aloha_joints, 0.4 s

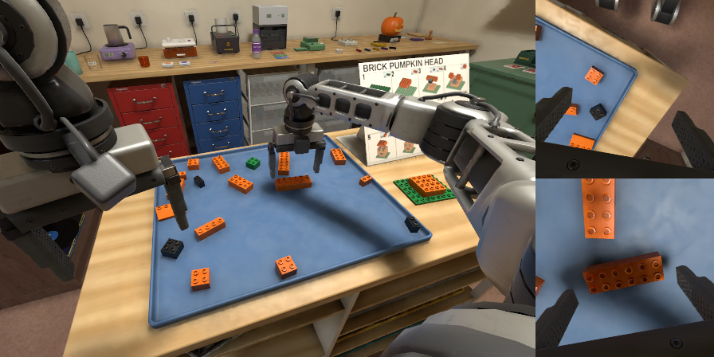R joints 75 57 -75 76 -98 91 41, 504 -389 841, -1 0 -100, -38 -92 0, 108. L joints 98 13 -76 105 -78 103 -86, 342 -9 997, 0 0 -100, 0 100 0, 110. Torso joints 339. Base. Camera 112 -47 1223, 65 -43 -62, -55 -84 0
[1.713, 0.231, -1.333, 1.828, -1.364, 1.794, -1.505, 1.00, 1.310, 0.988, -1.310, 1.321, -1.712, 1.583, 0.708, 0.98, 0.339, 0.000, 0.000, 0.000]

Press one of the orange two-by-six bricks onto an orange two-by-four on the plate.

[1.712, 0.231, -1.333, 1.828, -1.364, 1.794, -1.505, 1.00, 1.296, 0.983, -1.313, 1.316, -1.717, 1.563, 0.707, 0.98, 0.339, 0.000, 0.000, 0.000]
